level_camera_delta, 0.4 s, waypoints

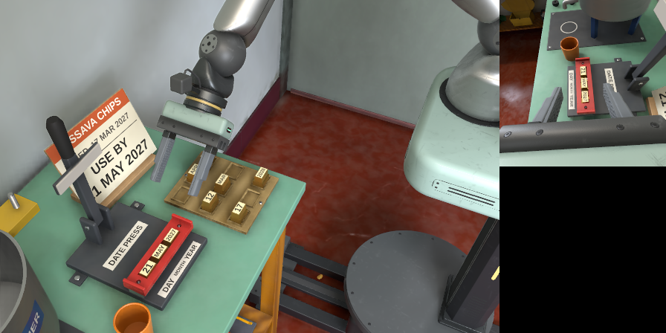R -117 621 557, -34 64 -69, -90 0 44, 60. Camera 767, 0 72 69, 100 0 0

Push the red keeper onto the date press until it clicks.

done
